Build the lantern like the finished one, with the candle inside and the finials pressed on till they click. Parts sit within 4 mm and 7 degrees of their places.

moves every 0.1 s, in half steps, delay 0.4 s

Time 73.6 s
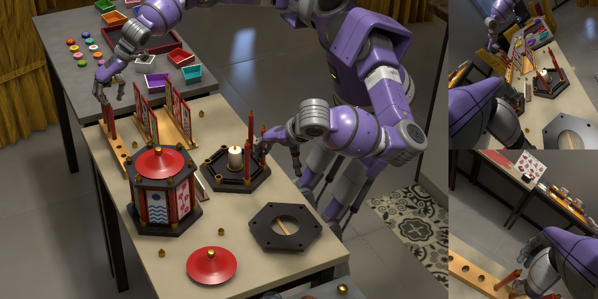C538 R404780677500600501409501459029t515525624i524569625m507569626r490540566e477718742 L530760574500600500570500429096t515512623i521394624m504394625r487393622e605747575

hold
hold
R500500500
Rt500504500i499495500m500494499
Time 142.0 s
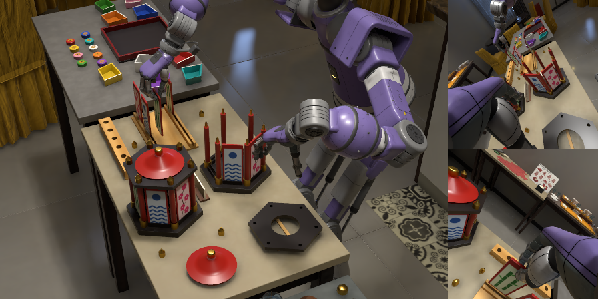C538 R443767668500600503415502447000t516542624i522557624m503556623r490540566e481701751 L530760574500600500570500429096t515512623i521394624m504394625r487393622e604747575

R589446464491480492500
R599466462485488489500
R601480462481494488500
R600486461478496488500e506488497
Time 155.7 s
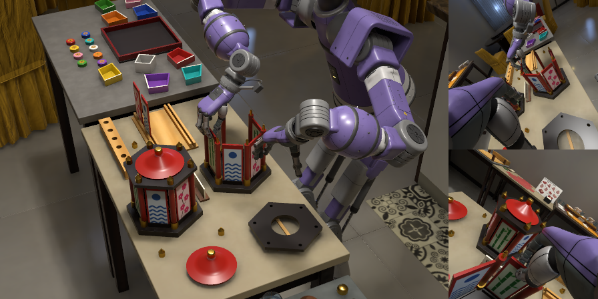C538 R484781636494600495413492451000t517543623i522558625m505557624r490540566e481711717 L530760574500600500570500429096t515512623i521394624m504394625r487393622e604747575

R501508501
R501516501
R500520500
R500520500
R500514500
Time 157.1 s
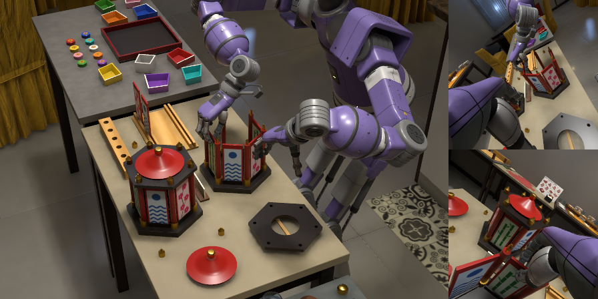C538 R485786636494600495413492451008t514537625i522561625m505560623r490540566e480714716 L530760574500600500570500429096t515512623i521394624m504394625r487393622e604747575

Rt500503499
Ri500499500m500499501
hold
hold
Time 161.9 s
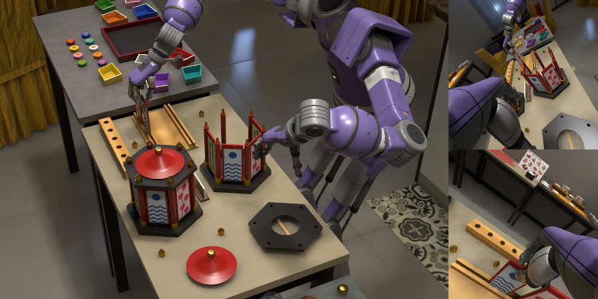C538 R429789690500600500409500458001t516541624i521557624m504557623r490540566e482717765 L530760574500600500570500429096t515512623i521394624m504394625r487393622e604747575

R500498500
R500478500
R500458500
R500446500
R500450500
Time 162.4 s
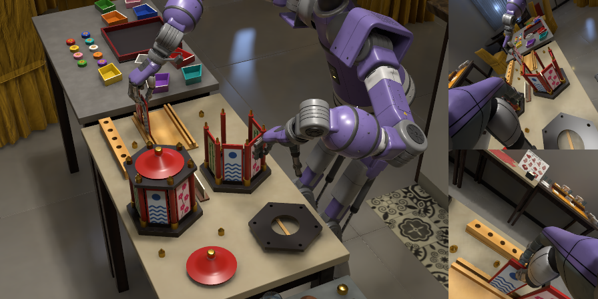C538 R429789690500600500409500458000t516542624i521557625m503557623r490540566e482717765 L530760574500600500570500429096t515512623i521394624m504394625r487393622e604747575

R500468500
hold
hold
hold
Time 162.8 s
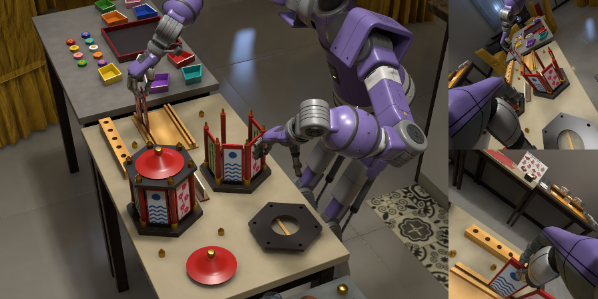C538 R429780690500600500409500459000t516542624i521558625m503556623r490540566e483714766 L530760574500600500570500429096t515512623i521394624m504394625r487393622e604747575

R517500496500494500500
R538500497500484500500e508492515
R561498495499474499500
R578500495499468499500
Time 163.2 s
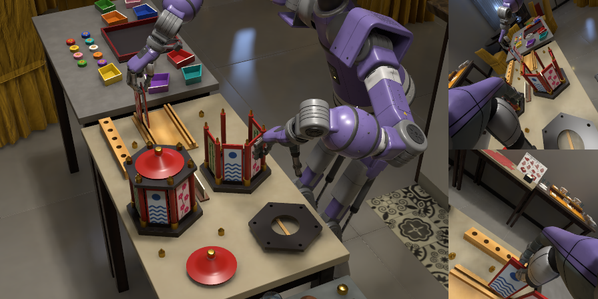C538 R429778690500600500409500459000t516542624i521558625m503556623r490540566e484713767 L530760574500600500570500429096t515512623i521394624m504394625r487393622e604747575

R590500493499462499500
R589498494499462499500
R590500493499462499500
R589500491499462499500e516498528
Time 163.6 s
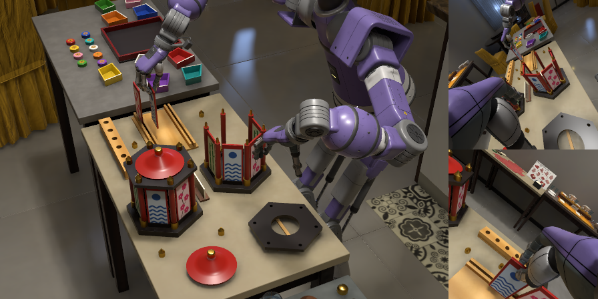C538 R438778689500600500416500446000t516542624i521558625m503556623r490540566e485712770 L530760574500600500570500429096t515512623i521394624m504394625r487393622e604747575

R587500493497464497500e514496518
R587500493498464496500
R589500488499462499500
R586504486499462499500
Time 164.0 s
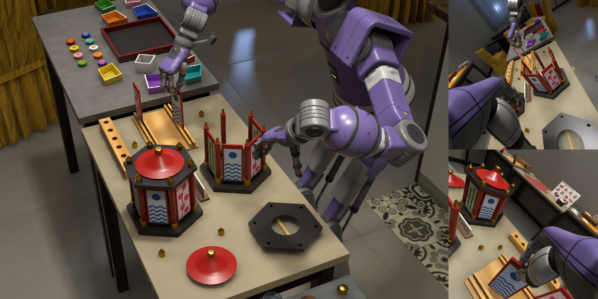C538 R457778688500600499433499425000t516542624i521558625m503556623r490540566e489713778 L530760574500600500570500429096t515512623i521394624m504394625r487393622e604747575

R582504477499462499500
R582506466499462499500
R580510453499462499500e472492459
R574512445497464497500e467490444
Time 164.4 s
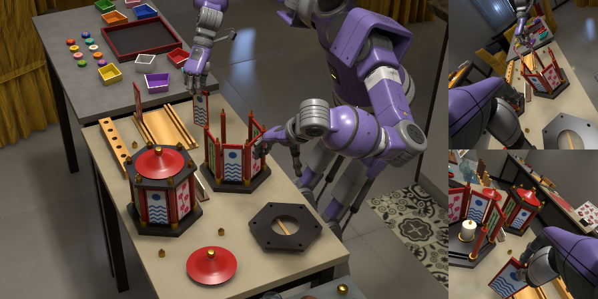C538 R476778686501600498456499410000t516542624i521558625m503556623r490540566e492713782 L530760574500600500570500429096t515512623i521394624m504394625r487393622e604747575

R568512440497464497500e465494431
R558510439497468500500e467498429
R533510449499482499500e475502435
R512504457499492499500
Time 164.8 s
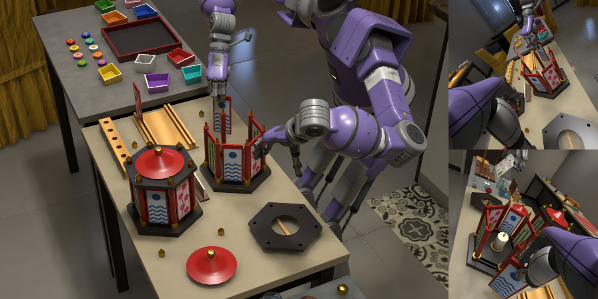C538 R495780676503600497486498401000t516542624i521558625m503556623r490540566e487712773 L530760574500600500570500429096t515512623i521394624m504394625r487393622e604747575

R500500467
R497498476
R499498486
hold
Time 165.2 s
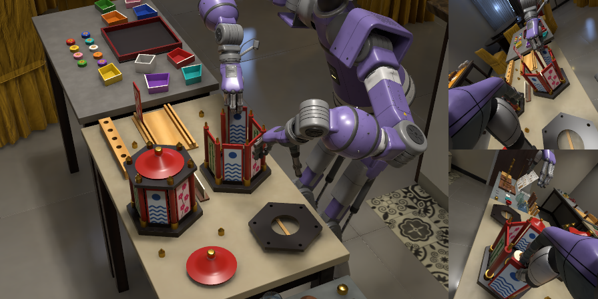C538 R503782666504600497501497400000t516542624i521558625m503556623r490540566e482712762 L530760574500600500570500429096t515512623i521394624m504394625r487393622e604747575

hold
R499500501
hold
hold
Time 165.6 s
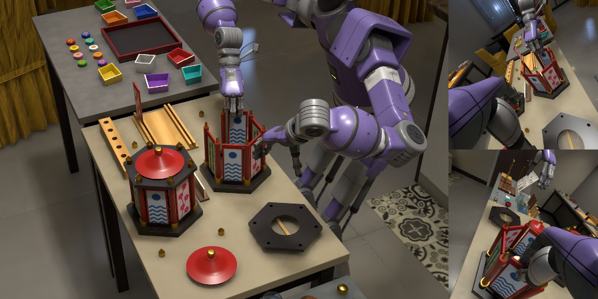C538 R503781661504600496501496400000t516542624i521558625m503556623r490540566e480712756 L530760574500600500570500429096t515512623i521394624m504394625r487393622e604747575

R499502501500498500500
R497504500
R497510500500498500500
R500516500
R501520501
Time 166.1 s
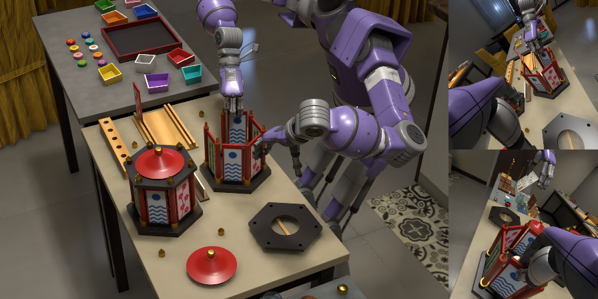C538 R503781662504600496502496400000t516542624i521558625m503556623r490540566e480712757 L530760574500600500570500429096t515512623i521394624m504394625r487393622e604747575

R500520500
R500512500
R500504500
hold
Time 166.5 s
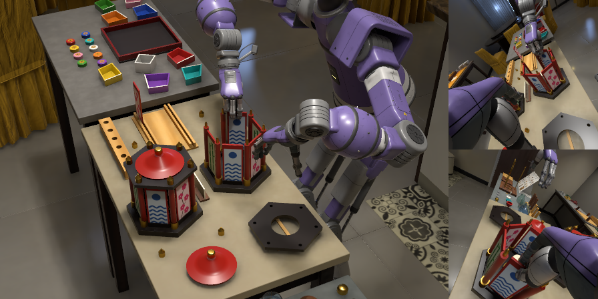C538 R502784662504600496503496400000t516542624i521558625m503556623r490540566e480714756 L530760574500600500570500429096t515512623i521394624m504394625r487393622e604747575

hold
Rt498494501i500503500m500504500
Rt497491502i499503500
Rt497490502i499503500
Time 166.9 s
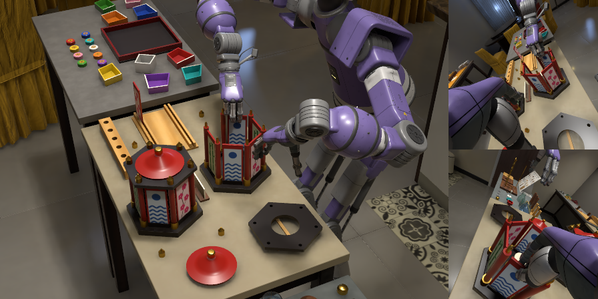C538 R502786662504600496503496400000t516542624i521558625m503556622r490540566e480715756 L530760574500600500570500429096t515512623i521394624m504394625r487393622e604747575

Rt498495501i500503500m500504501
Rt500502499i501503500m500501501
Rt500505499m501499501
Rm501497501
Ri500500501
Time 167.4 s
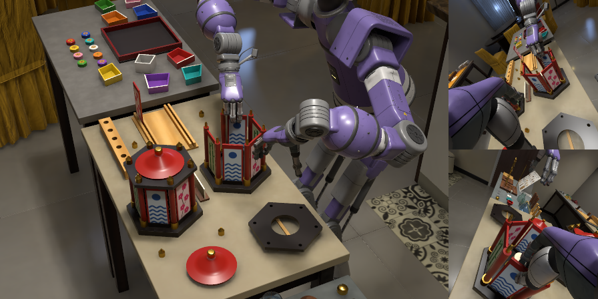C538 R502786662504600496503496400011t514535625i520561625m503560622r490540566e480715756 L530760574500600500570500429096t515512623i521394624m504394625r487393622e604747575

Rm500500501
hold
hold
R500486500t502494500i503498500m502502501
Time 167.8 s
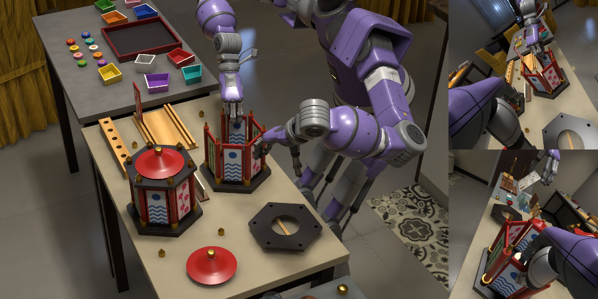C538 R502786662504600496503496400009t513538625i521564625m504559624r490540566e480715756 L530760574500600500570500429096t515512623i521394624m504394625r487393622e604747575

R500468500t502490500i503502500m502506501
R500458500
R497454503501502501500m501504500e507462507
R481452521501510501500
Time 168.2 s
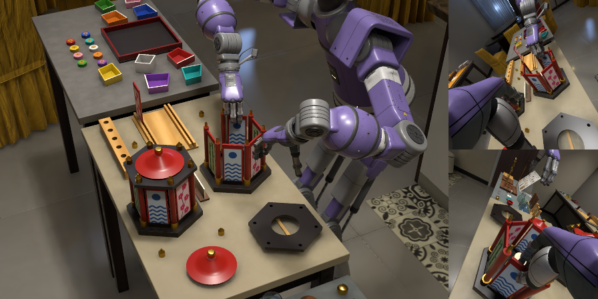C538 R502786662504600496503496400009t513538625i521564626m504560625r490540566e480715756 L530760574500600500570500429096t515512623i521394624m504394625r487393622e604747575

R460454542500520500500
R439472561501528499500
R426490573503534500500
R422500578503538500500e539512576
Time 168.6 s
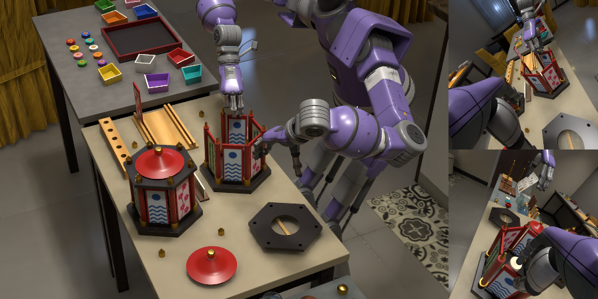C538 R502777662503600497502497400022t515528625i524565626m506565626r490540566e482708759 L530760574500600500570500429096t515512623i521394624m504394625r487393622e604747575

R419502578503540500500e542508573
R419502575504538501500
R416504569504538501500
R414504562503538500500
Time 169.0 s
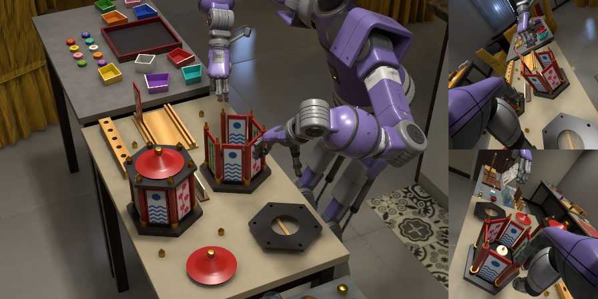C538 R488772676503600497480497402023t515528624i524566626m507566625r490540566e489709776 L530760574500600500570500429096t515512623i521394624m504394625r487393622e604747575

R409508556501538501500
R405510549503538503500
R400512542503538503500e494500495
R397514534501538501500e486494482
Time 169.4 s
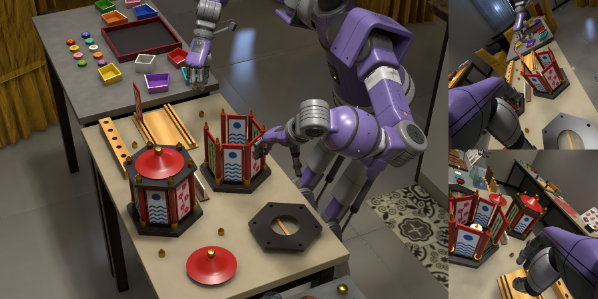C538 R471772691502600498453499412023t515528624i524566626m507566625r490540566e496712787 L530760574500600500570500429096t515512623i521394624m504394625r487393622e604747575

R395516529501538501500
R394516528503538503500
R397518528503536503500
R406530523501532501500
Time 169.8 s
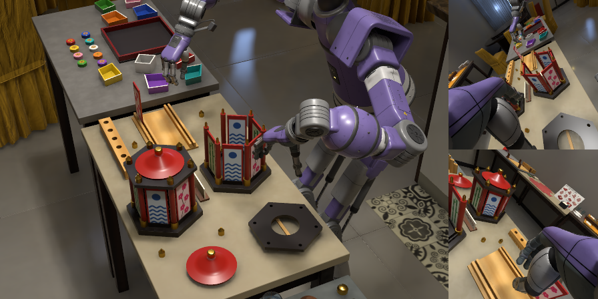C538 R450775701501600498431500428023t515528624i524566626m507566625r490540566e496713787 L530760574500600500570500429096t515512623i521394624m504394625r487393622e604747575

R420544520501528501500
R452552511500518503500e479510467
R483550504e488510481
R499528499e494508492
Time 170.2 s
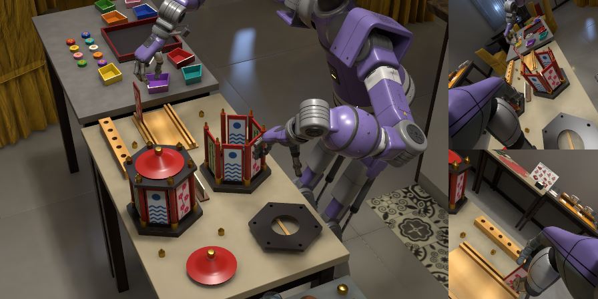C538 R428779707501600500414501449023t515528624i524566626m507566625r490540566e490714779 L530760574500600500570500429096t515512623i521394624m504394625r487393622e604747575

R501512499e499506499
Re499502499
hold
Rt500507500i498497500m498496500
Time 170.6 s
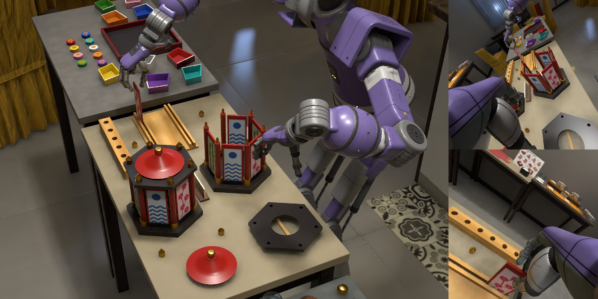C538 R420788709500600500409500459023t515528624i524566626m507566625r490540566e487715775 L530760574500600500570500429096t515512623i521394624m504394625r487393622e604747575

Rt500508500i498495499m498494498
Rt501509499i498494499m498494498
Rt502510498i499494498m499494497
Rt502510498i499495499m500495498
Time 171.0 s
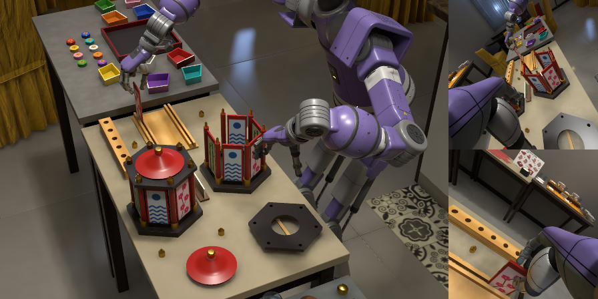C538 R420789709500600500409500459022t515528625i524565626m506566625r490540566e487716775 L530760574500600500570500429096t515512623i521394624m504394625r487393622e604747575

Rt501507499i499495499m500495499
Rt501508498m500495499
Rt501512496i500494498
Rt501514495m500494498
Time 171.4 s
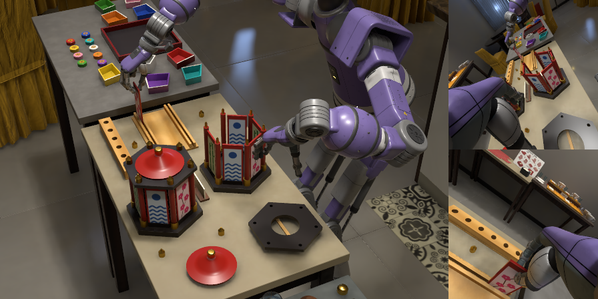C538 R420789709500600500409500459004t516540623i522558624m504558623r490540566e487716775 L530760574500600500570500429096t515512623i521394624m504394625r487393622e604747575

Rt501515494
Rt500516493m501493496
Rt500517493
hold
